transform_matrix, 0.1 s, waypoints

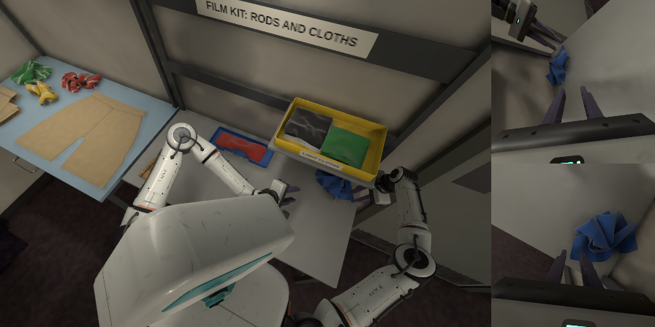R 603 -346 51, 2 23 -97, 92 38 11, 33. L 467 -103 119, 61 -42 -67, -74 0 -67, 39. Base. Camera 79 -79 973, 44 22 -87, 44 -90 -1
right matrix: -0.398 0.917 0.023 0.603 0.895 0.383 0.227 -0.346 0.199 0.111 -0.974 0.051; gripper: 0.033
left matrix: -0.282 -0.744 0.606 0.467 -0.906 -0.001 -0.423 -0.103 0.315 -0.668 -0.674 0.119; gripper: 0.039
base: 0.000 0.000 0.000

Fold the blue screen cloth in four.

right matrix: -0.407 0.913 0.009 0.611 0.895 0.397 0.201 -0.345 0.180 0.090 -0.980 0.032
left matrix: -0.288 -0.748 0.597 0.467 -0.904 0.006 -0.428 -0.102 0.317 -0.663 -0.678 0.119
